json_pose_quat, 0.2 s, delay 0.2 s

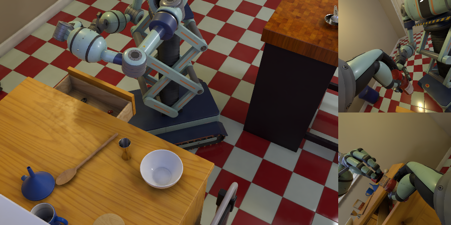R 462 158 921, 0 100 -1, 100 0 3, 35, tips 15 21 124, 21 71 125, 4 71 125, -13 71 122. L 462 166 986, -14 -22 -97, 24 94 -25, 31, tips 15 -21 124, 24 -66 125, 6 -68 125, -10 -43 56. Camera 441 1560 2081, -17 -62 -77, -96 27 0
{"right": {"position": [0.462, 0.158, 0.921], "rotation": [0.489, -0.495, -0.509, -0.507], "gripper": 0.035, "thumb": [0.015, 0.021, 0.124], "index": [0.021, 0.071, 0.125], "middle": [0.004, 0.071, 0.125], "ring": [-0.013, 0.071, 0.122]}, "left": {"position": [0.462, 0.166, 0.986], "rotation": [0.058, -0.131, -0.983, 0.118], "gripper": 0.031, "thumb": [0.015, -0.021, 0.124], "index": [0.024, -0.066, 0.125], "middle": [0.006, -0.068, 0.125], "ring": [-0.010, -0.043, 0.056]}}

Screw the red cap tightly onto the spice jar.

{"right": {"position": [0.462, 0.157, 0.921], "gripper": 0.020, "thumb": [0.017, 0.061, 0.109], "index": [0.020, 0.051, 0.119], "middle": [0.005, 0.057, 0.120], "ring": [-0.013, 0.066, 0.121]}, "left": {"position": [0.458, 0.160, 0.984], "rotation": [0.055, -0.131, -0.983, 0.114], "gripper": 0.016, "thumb": [0.016, -0.040, 0.120], "index": [0.023, -0.058, 0.123], "middle": [0.006, -0.058, 0.121], "ring": [-0.010, -0.042, 0.056]}}
